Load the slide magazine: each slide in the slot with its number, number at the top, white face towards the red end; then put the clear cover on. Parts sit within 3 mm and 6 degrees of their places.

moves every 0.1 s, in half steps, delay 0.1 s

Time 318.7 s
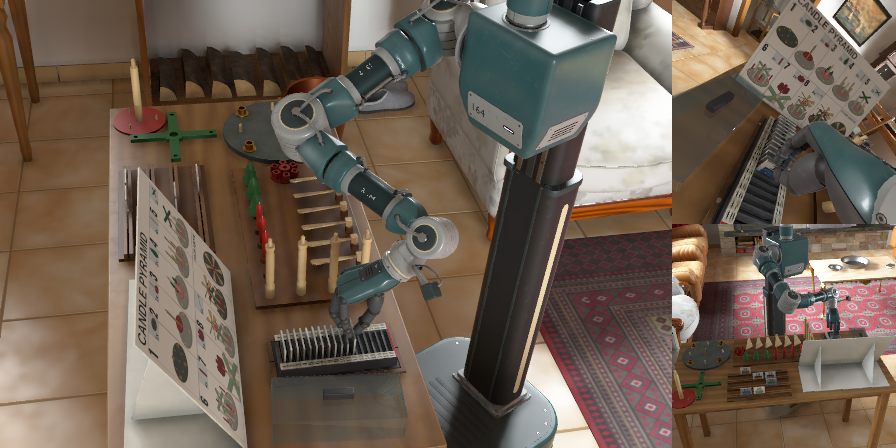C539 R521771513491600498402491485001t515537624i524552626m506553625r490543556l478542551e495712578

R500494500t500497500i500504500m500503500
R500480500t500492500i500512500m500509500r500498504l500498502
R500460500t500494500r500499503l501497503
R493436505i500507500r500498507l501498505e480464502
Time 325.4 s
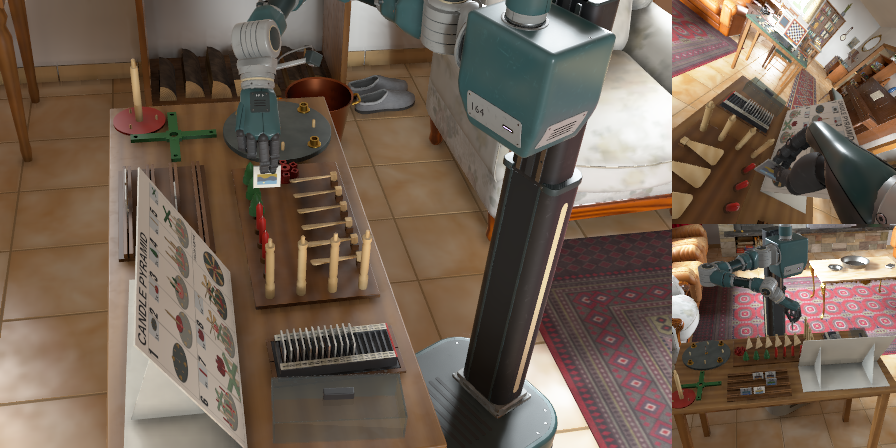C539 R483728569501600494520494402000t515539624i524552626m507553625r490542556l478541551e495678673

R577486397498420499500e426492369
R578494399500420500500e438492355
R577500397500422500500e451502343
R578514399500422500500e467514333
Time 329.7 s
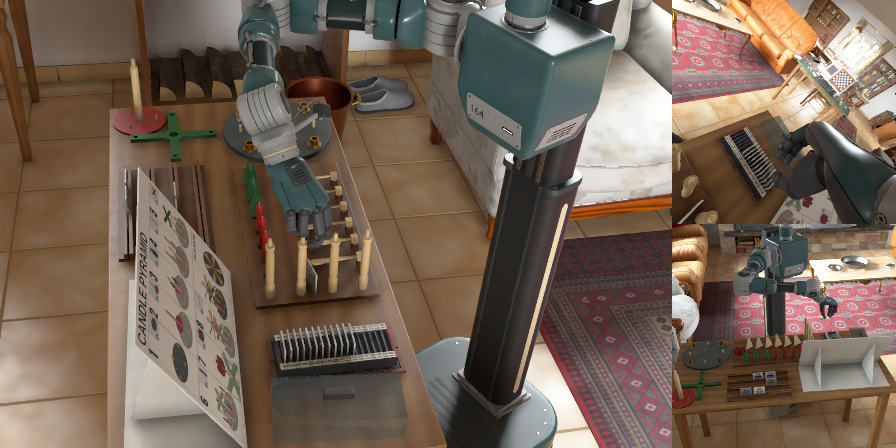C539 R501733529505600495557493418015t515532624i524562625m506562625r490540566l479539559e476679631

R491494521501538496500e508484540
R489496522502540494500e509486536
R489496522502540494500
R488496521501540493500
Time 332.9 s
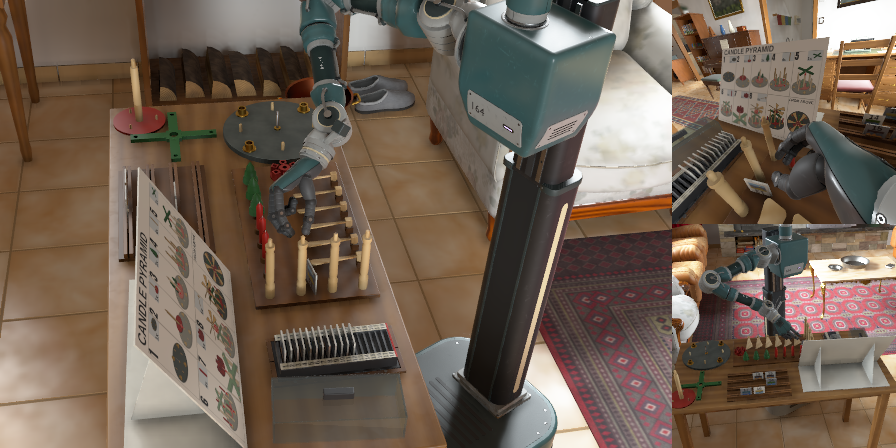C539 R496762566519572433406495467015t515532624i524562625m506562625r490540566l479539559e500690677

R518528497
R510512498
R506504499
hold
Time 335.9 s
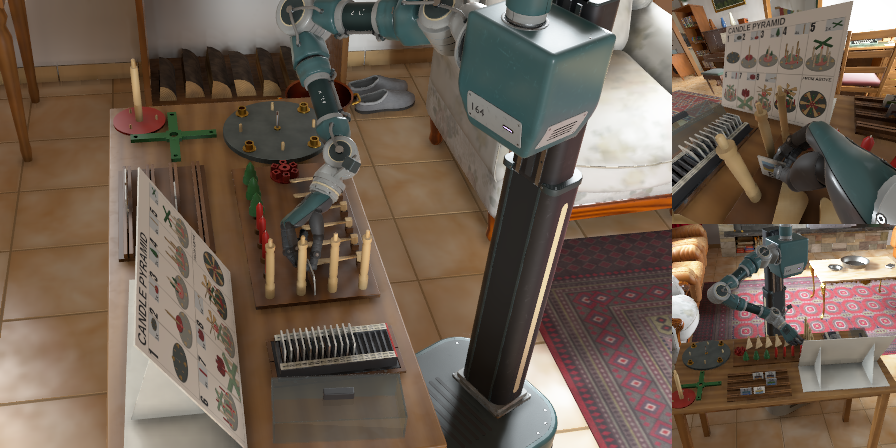C539 R501775558520573435406496466000t515540625i524555625m506553626r490540562l479539556e494701666

R496470515
R492458525r500500497l500500498
R486444535
R478434536
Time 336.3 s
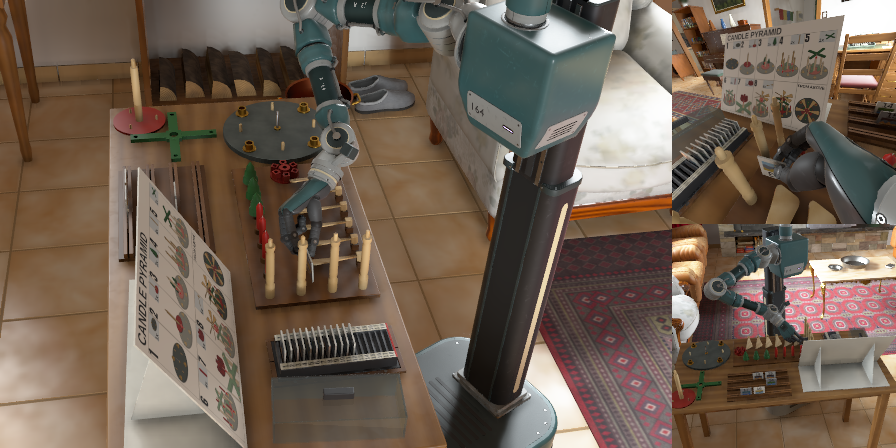C539 R499768562520573435406496466000t515540625i524555625m506553626r491540559l479540554e496696670

R466428526500500500500t500509497r499501498l500501498
R460426514
R458422504
R464426499500498500500i499495498r500502499l500501499
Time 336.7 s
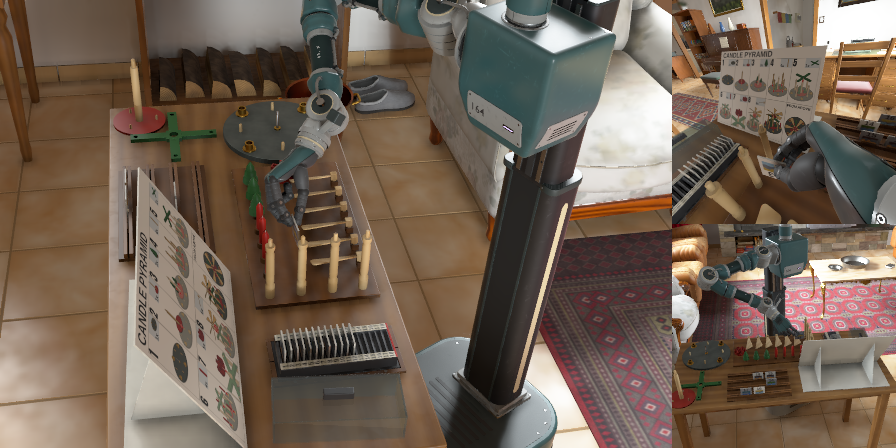C539 R492754567520573435406496466000t515540625i524555625m506553626r490540557l479541552e502685680

R472436493502496501500
R480448489504492501500
R489458485506486502500
R491466485507484504500
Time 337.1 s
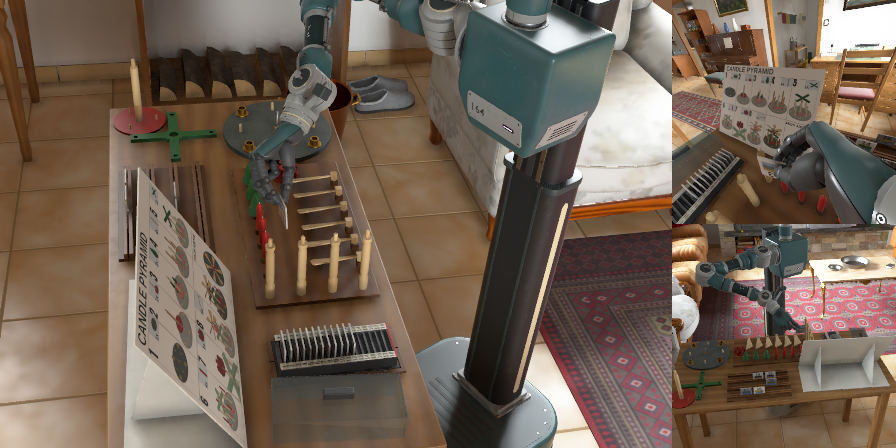C539 R486741566523575438408496462000t515540625i524554625m506553626r490542556l478542551e505681683

R494470485507482504500
R497472482507480504500
R500474482509478505500
R501476480511474506500
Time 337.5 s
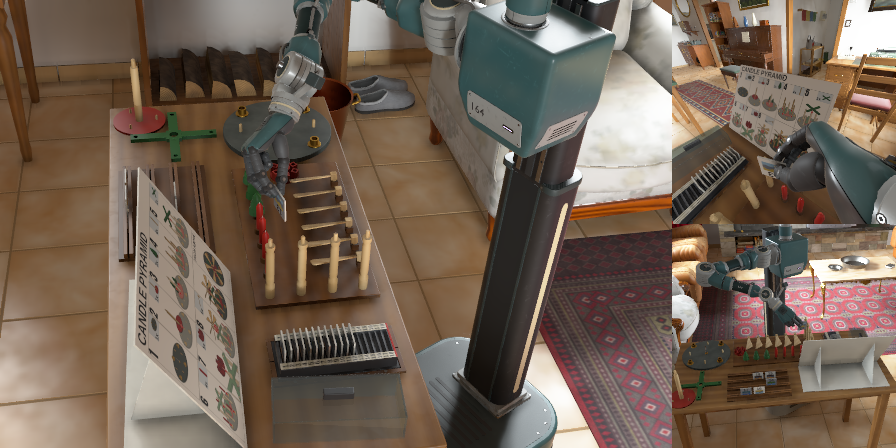C539 R485735563529579445414496449000t515540625i524554625m506553626r490542556l478542551e504680682

R502476478511472506500
R503476474512468507500
R504474473512464510500e469492469
R507476469511460512500e465488461
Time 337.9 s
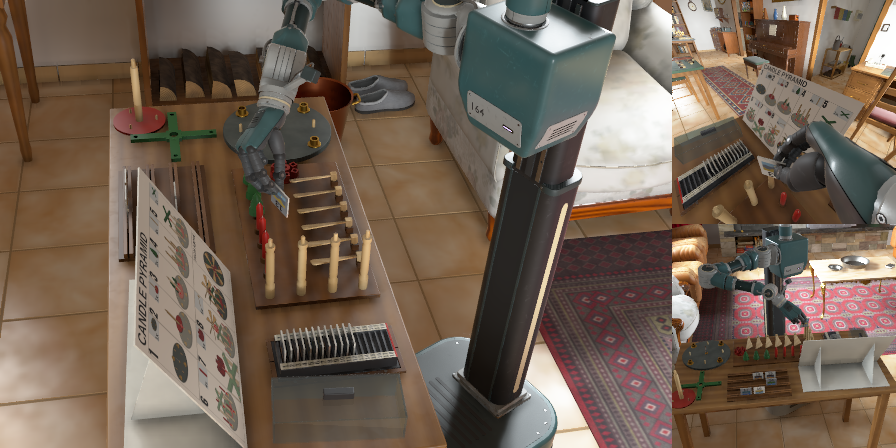C539 R485731559535584459427497432000t515540625i524554625m506553626r490542556l478542551e499681678

R510476466513456513500
R512478463513452516500
R515478460512446517500
R516480459510444519500
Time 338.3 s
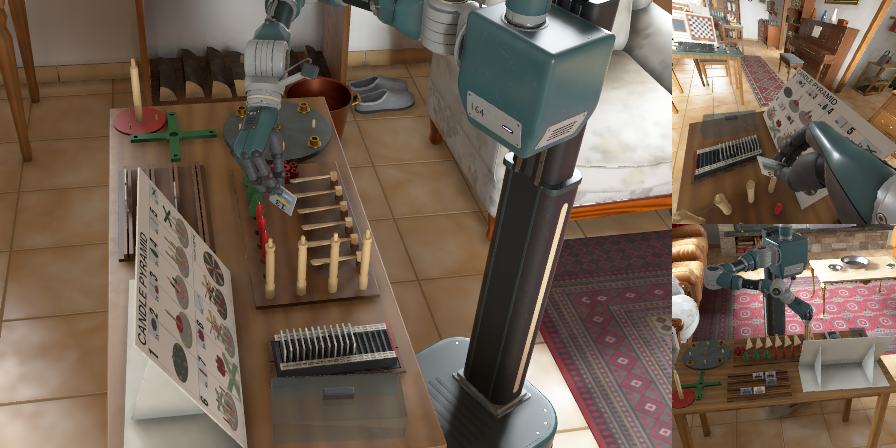C539 R486726553536591478453497412000t515540625i524554625m506553626r490542556l478542551e491679668

R519482458509442520500
R522486458506442521500
R523488459502442520500
R525490461500442518500
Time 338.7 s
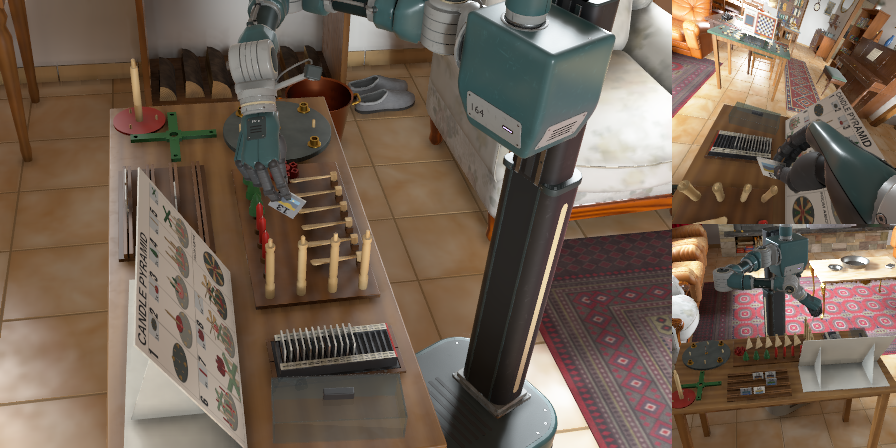C539 R489724545528596497493499400000t515540625i524554625m506553626r490542556l478542551e483678654

R526492462499442517500
R526494462498442519500e479498434
R526494462496442517500e482496433
R527496460496442515500e486502432
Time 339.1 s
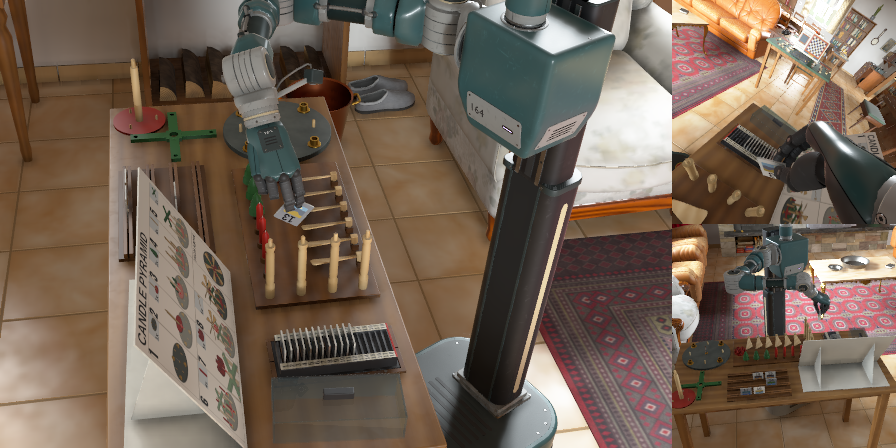C539 R493722537515599505535499406000t515540625i524554625m506553626r490542556l478542551e478678640

R529500462494440513500e489508429
R529502462495440512500e492506428
R530502460497440513500
R533502460500442516500
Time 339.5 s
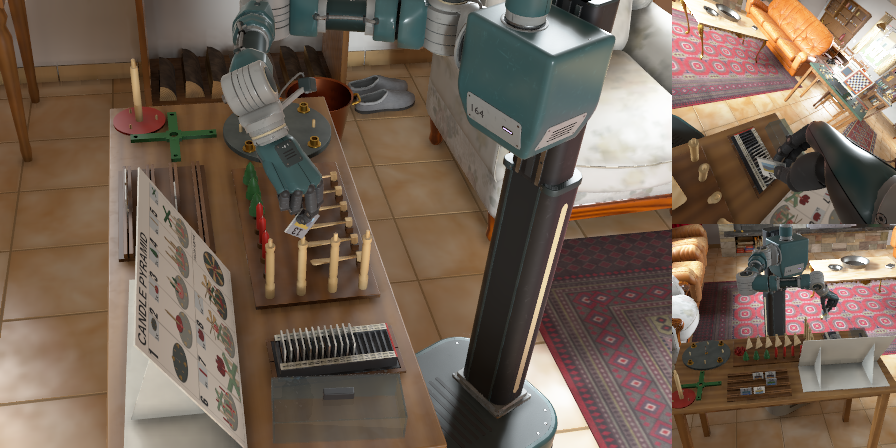C539 R498722529503600505571501429000t515540625i524554625m506553626r490542556l478542551e476678625

R535504461503442515500
R533506463505444519500
R533508463507444524500e514484411
R536510462508446528500e520476410
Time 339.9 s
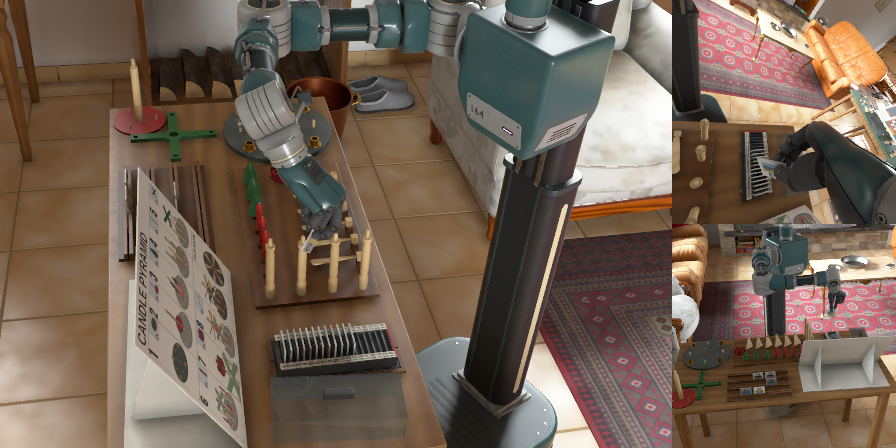C539 R504724521489599505593512464000t515540625i524554625m506553626r490542556l478542551e476678607

R538510464509448530500e524472414
R536514465505450535500
R537514468502452538500
R538518469499454538500
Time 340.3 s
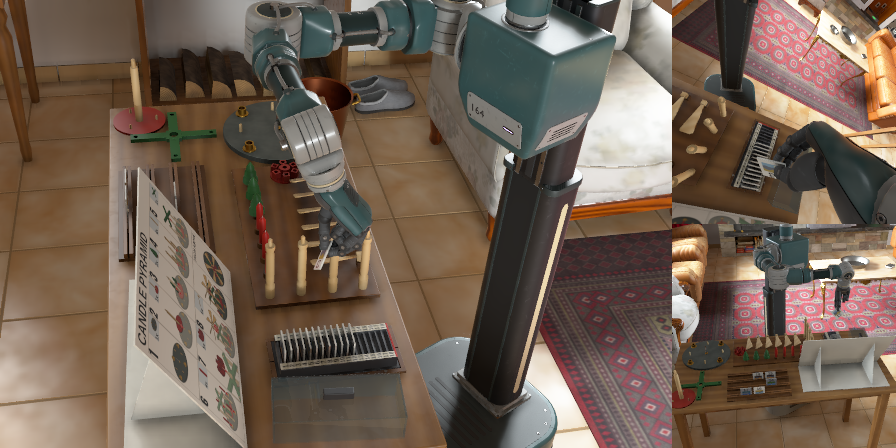C539 R510726514465594500594535501000t515540625i524554625m506553626r490542556l478542551e481673589

R541520469495456540500
R540522471493456543500
R541524472489458545500
R541528472484462544500
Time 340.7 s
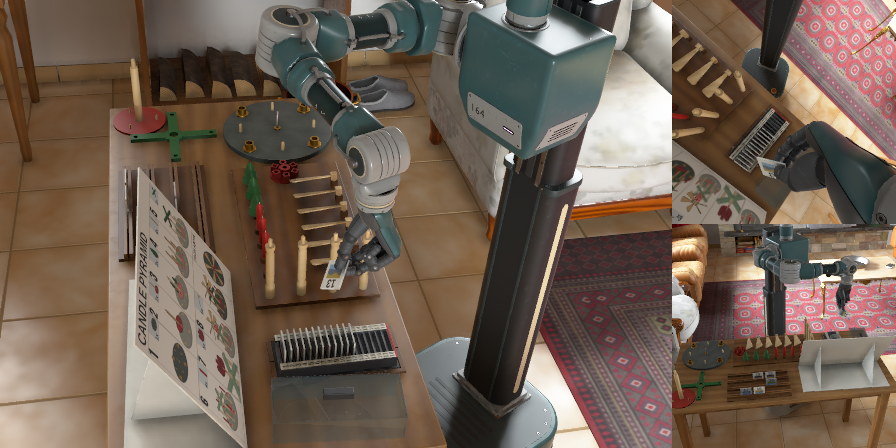C539 R517730507441579482574561527000t515540625i524554625m506553626r490542556l478542551e488669576

R541532472481464544500e538480451
R543538473477468546500e542484449
R547544474475470546500e543518445
R552554475473476548500e541568443
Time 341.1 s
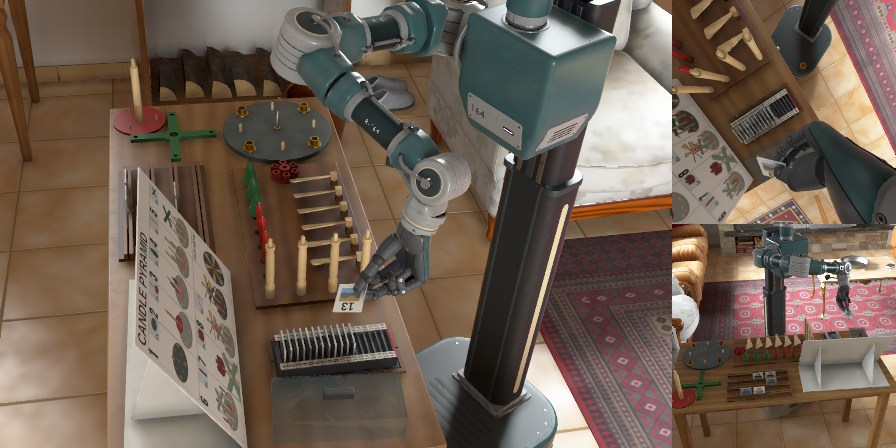C539 R524737500427552456542585531000t515540625i524554625m506553626r490542556l478542551e495665566

R556566473471484548500
R562578476470492543500
R565586481475496534500e561658467
R559584492484498523500e544684500
